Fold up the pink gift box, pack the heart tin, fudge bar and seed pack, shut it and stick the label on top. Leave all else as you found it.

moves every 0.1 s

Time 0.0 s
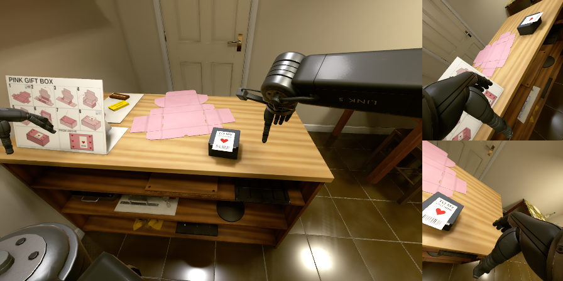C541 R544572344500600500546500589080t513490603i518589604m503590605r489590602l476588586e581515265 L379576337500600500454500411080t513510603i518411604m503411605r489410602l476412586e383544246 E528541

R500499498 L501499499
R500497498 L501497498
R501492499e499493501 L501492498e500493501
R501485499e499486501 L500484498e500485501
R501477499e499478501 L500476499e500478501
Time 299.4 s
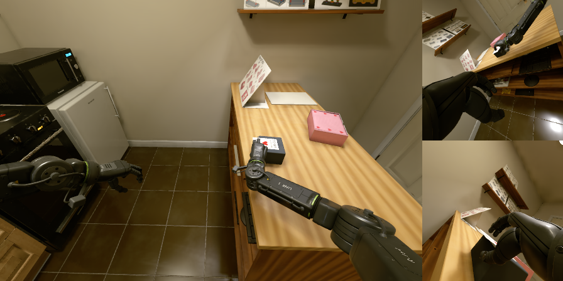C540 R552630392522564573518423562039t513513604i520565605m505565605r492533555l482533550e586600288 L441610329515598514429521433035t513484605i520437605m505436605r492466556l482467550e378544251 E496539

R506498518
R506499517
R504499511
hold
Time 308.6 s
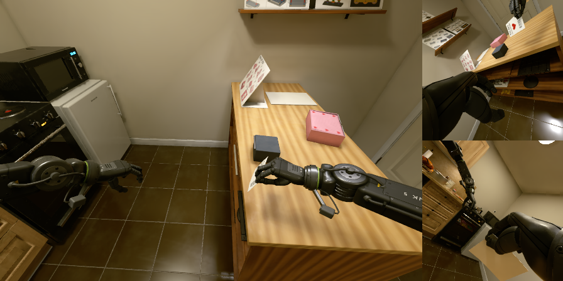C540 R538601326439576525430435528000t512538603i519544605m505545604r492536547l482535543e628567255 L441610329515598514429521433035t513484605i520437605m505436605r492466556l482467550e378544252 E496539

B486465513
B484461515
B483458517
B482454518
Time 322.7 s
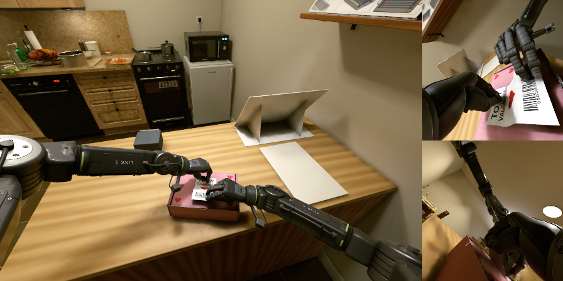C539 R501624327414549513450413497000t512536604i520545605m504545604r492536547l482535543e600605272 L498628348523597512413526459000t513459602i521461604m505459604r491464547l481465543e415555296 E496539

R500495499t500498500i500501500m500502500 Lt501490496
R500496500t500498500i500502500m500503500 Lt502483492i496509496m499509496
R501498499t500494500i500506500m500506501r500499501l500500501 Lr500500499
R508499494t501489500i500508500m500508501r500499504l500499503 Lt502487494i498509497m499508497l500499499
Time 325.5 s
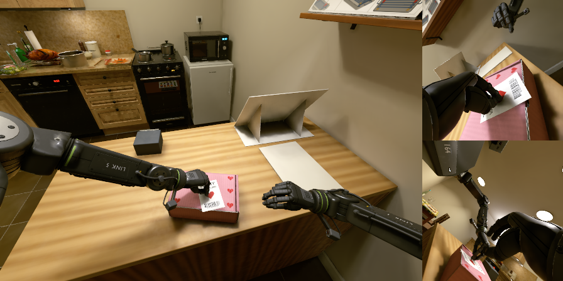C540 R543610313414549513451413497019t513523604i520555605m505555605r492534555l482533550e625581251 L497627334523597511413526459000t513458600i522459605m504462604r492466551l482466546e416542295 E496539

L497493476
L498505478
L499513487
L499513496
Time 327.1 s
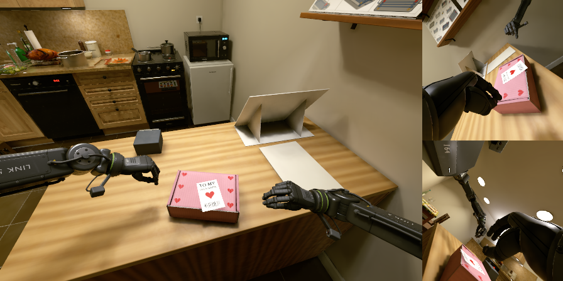C540 R543610313414549513450413496019t513523604i520555605m505555605r492534555l482533550e625581252 L455609333523597512413526459000t513459600i522458605m504462604r492466551l482466546e383547264 E496539

L478494502
L494498500
hold
hold
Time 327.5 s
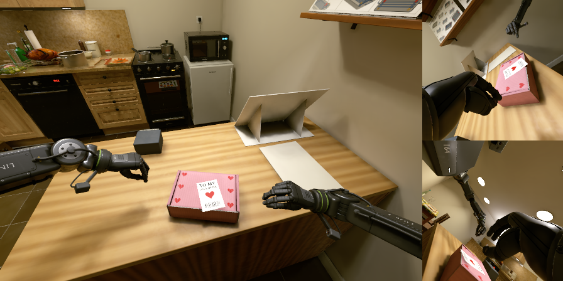C540 R543610313414549513450413497019t513523604i520555605m505555605r492534555l482533550e625581251 L449608333523597511413526459000t513459600i522458605m504462604r492466551l482466546e381548261 E496539

R492502514498502493500t500502500i500498500m500498500 L520503499499503504500t496503501
R483505530495503485500t500504500i500496500m500496500 L540506500497507507500t496509503i501495502m500491503r500500501l501500501
R478506543494505480500m500496500 L556508501497509510500t496521503i502485503m499481503r500500502l501501502
R477507547493505479500t500503500i500496500m500496500 L560508502497510510500t496529502i501479502m500475503r500499503l501501502
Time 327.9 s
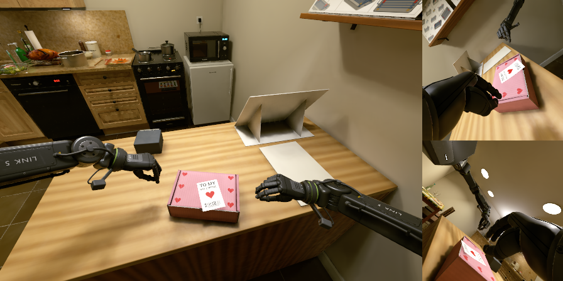C539 R539612322421561512439421502012t513526604i520552605m505552605r492534556l482533550e623583258 L460610334517598507409519464000t511466602i524452607m503454606r492466552l482467547e387544271 E496539

R477506547493506479500t500503500i500496500m500496500 L560508500497510510500t499523501i500484500m501481500r500500502l500501502
R476506546493506479500t500503500i500496500m500496500 L559508499497510510500i498488498m501488499r500500502
R475505546494506478500t500503500i500495500m500495500 L558508498497509510500t501504501i498494499l500500501
R476506543495506479500t500504500i500495500m500495500 L556509499497508509500t501501501i498497499
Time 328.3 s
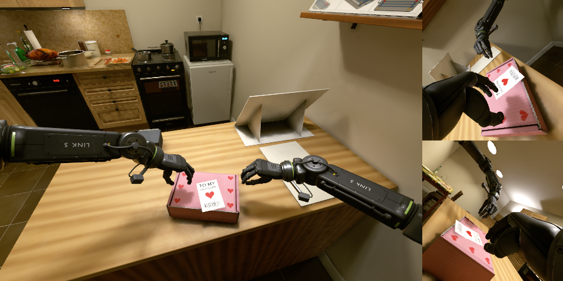C540 R531615338439579510422439512004t513530604i520547605m505547605r492534556l482533550e616583272 L480613334505600502403505475041t510488603i522435606m504434606r492466555l482468549e405537286 E496539

R479510531497504485500i500495500m500495500 L549512499m501500500r500501501
R483516516498503492500t500504500 L541516499500503502500t501499501
R484520505t500504500 L535518498i499500500
R486520500t500504500 L531519498501500500500
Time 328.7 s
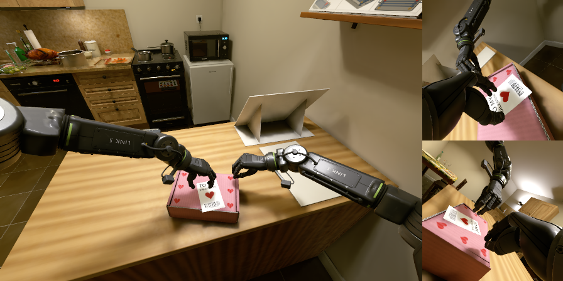C540 R524621346450586509415450517000t513534604i520543605m505542605r492534556l482533550e609582281 L496618333500600500402500480041t511488604i521434606m505434606r492466556l482468550e420536295 E496539

R490519499t500504499i499497499m500497499 L521516498t501499500i499501499
R495517499t501516493i497491497m499491496r500500498l500500499 L510514499
R498511499t501509496i498494498m499495497l501500498 L502512499
Rt500503499i499498499m499498499r500500497 L499511499
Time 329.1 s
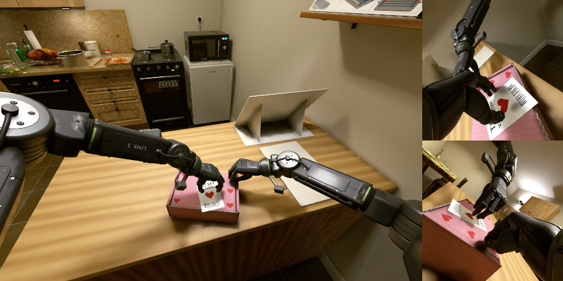C540 R522627346451586509415450517000t513537604i520542605m506541605r492534554l482533549e606585282 L502624333499600500402500479039t512487604i520435605m505434606r492466556l482468550e426538298 E496539

R499501499l501500498 L499512498
Ri500498499r500500498l500500498 L499512499500501500500
Rt502515493i498492497m499492496 L498508501500504500500
Rt504528483i496486492m498486491r500501498l500501499 L496504504500507500500
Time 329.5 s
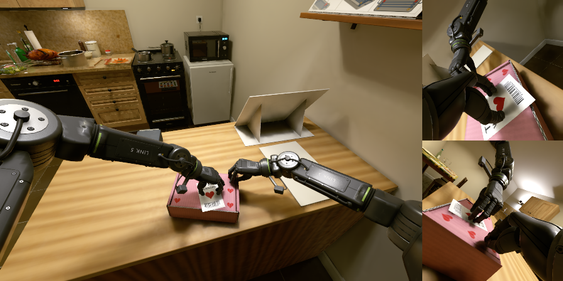C539 R522627346451586509415450517000t512537604i520541605m504541605r492534552l482533547e606586283 L502627334500600500402500481039t512487604i520435605m505435605r492466556l482468550e427542299 E496539

Rt505531479i495484491m499484489r500500498l500500498 L493503505500510500500
Rt503522487i497489494m500490493r500500498l500500498 L492502506500511500500
Rt501512493i499494497m499494496r500500498l500500498 L491502507500511500500
Rt500503498i501498500m499499500r500500498l500501498 L492502507500511501500
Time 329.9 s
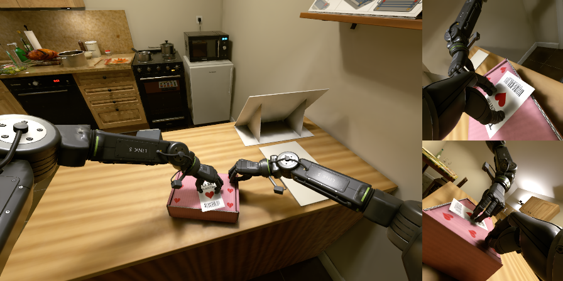C540 R522627346451587509415450517000t512540602i519541605m504539603r492534549l482533544e606586283 L500627336500600501400500493039t512487604i520435605m506434605r492466556l482468550e423548299 E496539

Rt499496500i502500500m500502501r499501498 L492502506500511501500
Ri501501501 L492502506499511501500
Rm501502501r499501500l500501501 L492503506499511501500
Rr500501502l500500502 L492503506500510500500
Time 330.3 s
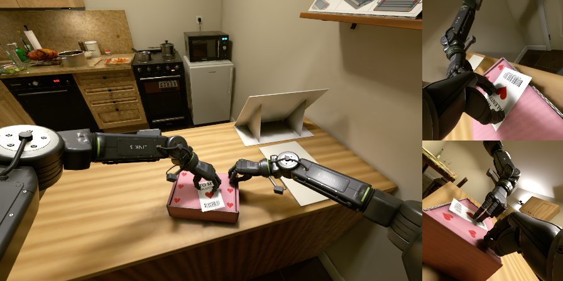C539 R522627346451587509415450517000t513538601i522542606m504540604r491535548l482534543e606586283 L498627338500600500400500507040t512487604i520435605m506432605r492466556l482468550e423553299 E496539

Ri499500500r500500502 L494503504500507500500m499503500
Rm500501501r500500502
Ri499499500l501500501
Lm499504501
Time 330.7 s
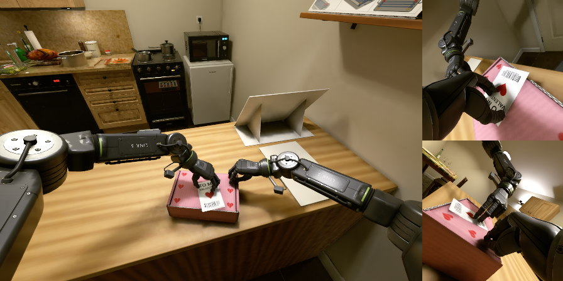C539 R522627346451587509415450517000t513538601i521542606m504540605r491535550l482534545e606586283 L497627339501600500401501513039t513486604i520435605m505433605r492466556l482468550e423555299 E496539

Lt499501501
R499497499 L497501500t499502501m499504501
R499485499t498494501i501503501m500506501r500500501l500500501 L497494500
R499473496501501501500t498487502i501510501m499514502r500500502l500500502 L496486500m500504500
R502472482502507504500t498483502i501514502m499516502l500500503 L488484498500499501500m500502500
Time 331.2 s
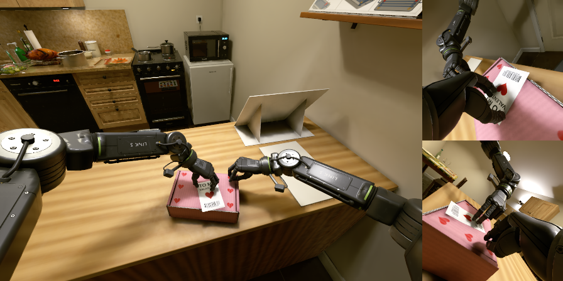C540 R522623346451586510415450517000t512532602i522545606m504546606r491535551l482534546e608583282 L497626339500600500401500513039t512488605i520435605m504437606r492466556l482468550e423554299 E496539

R506479464503513507500t500487501i500513500m500513501r500500502l500500501 L479487495500498501500t500499499m501499499
R508486451504517510500m501507500l500500501 L471494493500497500500m501498499
R508488447504518511500t501498500i499508499m501503499r500500502l500500501 L467497493500496500500m501498500
R506491449504518512500i499503498 L465500494500496500500
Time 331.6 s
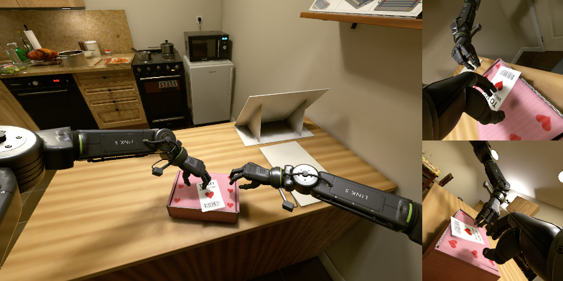C540 R524617333445580523425441529025t512520603i521557607m504558606r491535554l482534548e619580268 L488623338500600500401500510039t512487604i520435605m505435605r492466556l482468550e415551296 E496539

R503494453503518512500i499500499 L466501496500496500500
R493501463501518512500t500501501m501499500r500499501l500499501 L476507497
R482508473498518513500 L488512498
R475513480497518514500t501501501 L496515498
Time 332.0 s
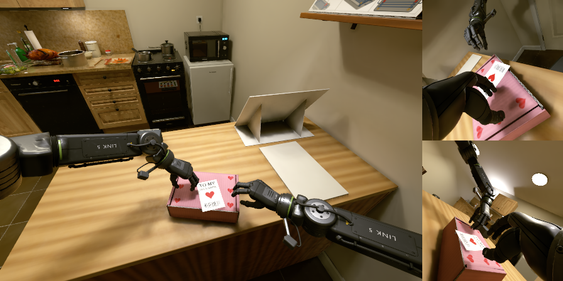C539 R523616320441572537442430543024t512521604i520558606m505558606r491534555l482533550e623586254 L479625337500600500400500506039t512487604i520435605m506435605r492466556l482468550e409552292 E496539

R473515483496517514500 L499513499
R473514483496517514500l501500500 L500508499
R472514483496517514500
R472514483497518514500e457553462
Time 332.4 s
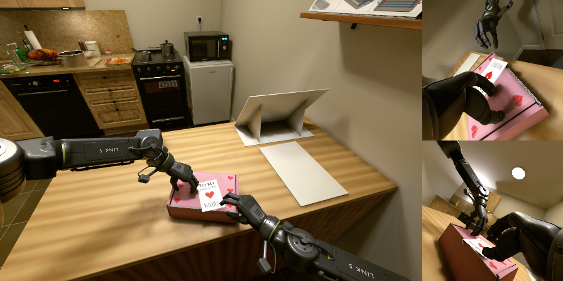C539 R513621314438563546466425556023t513521605i520557606m505557606r491534555l482533550e613605244 L479628337500600500400500507039t512487604i520435605m506436605r492466556l482468550e409553293 E496539

R472514486497517513500 Lm499498500
R474513494498512509500 Lm499498501
R476513504 Lt501500501
R478513511
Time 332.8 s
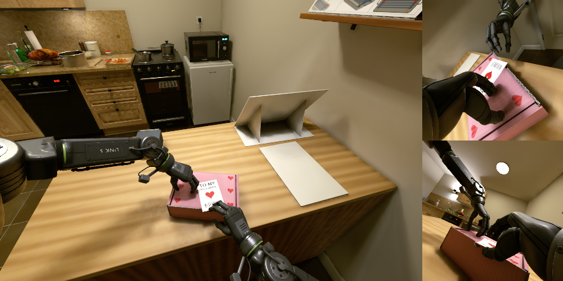C539 R504626313438557555484423562023t513521605i520557606m505557606r491534555l482533550e598619235 L479628337500600500400500507038t512486604i520435605m505435605r492466556l482468550e410554293 E496539

R480512514
R486508509 Lm500498501
Lt501501500
hold
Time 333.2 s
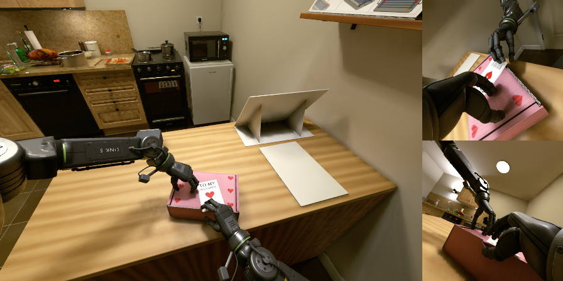C539 R498629316438557555485423562023t513521605i520557606m505557606r491534555l482533550e592623237 L479628337500600500400500507038t513486605i520435605m505435605r492466556l482468550e410553293 E496539

L500503499
Lt501502500
R500499500
hold
R499500502 Lm501497501
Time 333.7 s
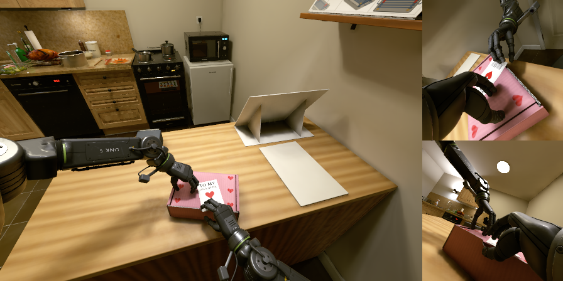C539 R498629316439557555484423562023t513521605i520557606m505557606r491534555l482533550e592623238 L479628337500600500400500507039t513486604i520435605m505435605r492466556l482468550e410554293 E496539

R498500505
R497500508
R496500509
R496497507500500501500 Lt500502500m500497502
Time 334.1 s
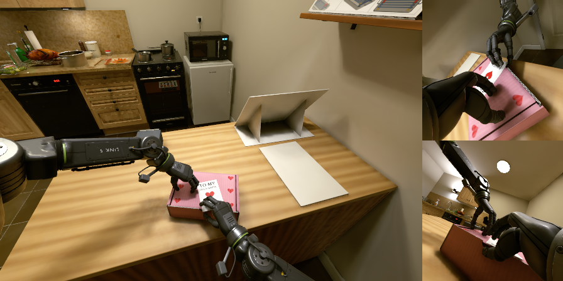C539 R497629319438557555484423562023t513521605i520557606m505557606r491534555l482533550e591623240 L479628337500600500400500506039t513486604i520435605m506435605r492466556l482468550e410553293 E496539

R497492504 Lm500496502
R499489502
R500489502
R501491503
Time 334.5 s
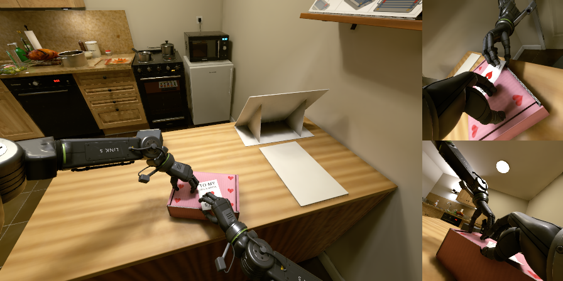C539 R497626320438556555485423562023t513521605i520557606m505557606r491534555l482533550e592623243 L479628337501600500400501506040t513488604i520435605m505435605r492466556l482468550e409554293 E496539

R502493504
R502495506
R502497507
R502498508 Lt499500500
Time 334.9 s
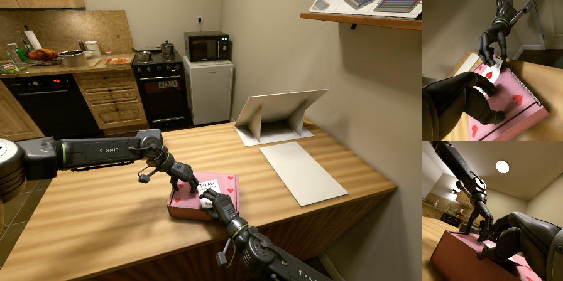C539 R497624322438556555485423562023t513521605i520557606m505557606r491534555l482533550e593622245 L479628337501600500400501506040t513488604i520435605m505435605r492466556l482468550e409554293 E496539

R502498508 Lm500495501
R504499507
R507500505e506495506 Lm500495502
R510500504e508494503
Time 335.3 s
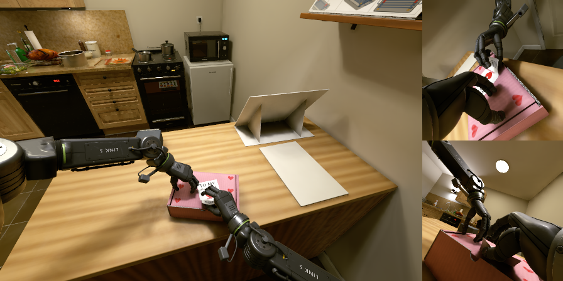C539 R499624325438556555485423562023t513521605i520557606m505557606r491534555l482533550e593621247 L479628337500600500400500506040t513487604i520435605m505435605r492466556l482468550e410554293 E496539

R511500503e508494501
R509500502e506496499 Lt500499500
Re503498499
hold
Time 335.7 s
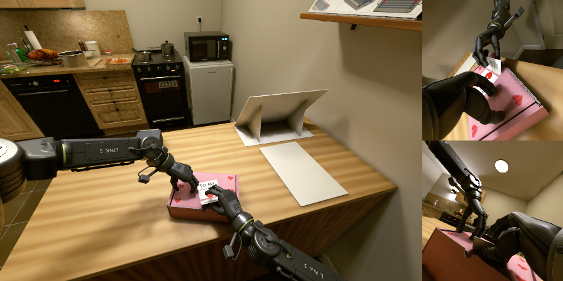C539 R502624326438556555485423562023t513521605i520557606m505557606r491534555l482533550e596620247 L479628337501600500400501506040t513487604i520435605m505435605r492466556l482468550e409554293 E496539

hold
hold
Lm500495502
R501500500
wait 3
R500501499t500503500i500496500m500496500
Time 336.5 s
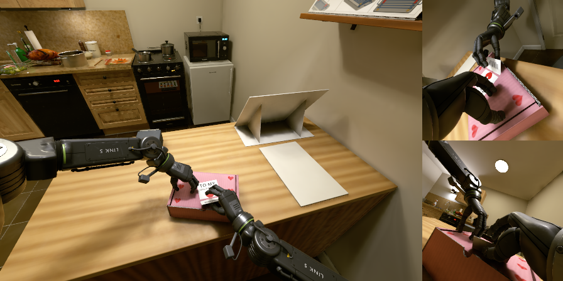C539 R502624326438556555485423562023t513521605i520557606m505557606r491534555l482533550e596619247 L479628337501600500400501506039t513487604i520435605m505435605r492466556l482468550e409554293 E496539

Rt500505500i500494500m500494500
R500502498t500505500i500494500m500494500
Rt500505500i500493500m500494500
R501502498t500500499i500494500m500494500
